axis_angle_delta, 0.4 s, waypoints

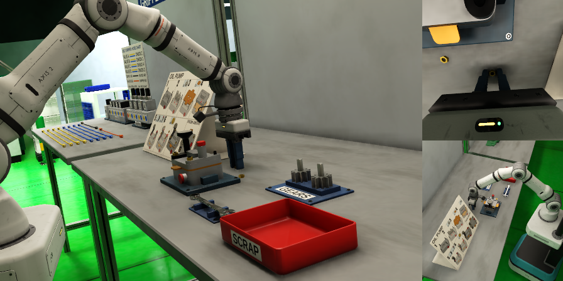R 622 273 12, 0 0 -100, -26 96 0, 21. Camera 355 -971 301, 16 97 -17, 97 -18 -13

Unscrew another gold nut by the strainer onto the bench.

position: -0.1 -0.1 3.2; rotation: -0.36 0.71 0.60 0.1; gripper: 2.1
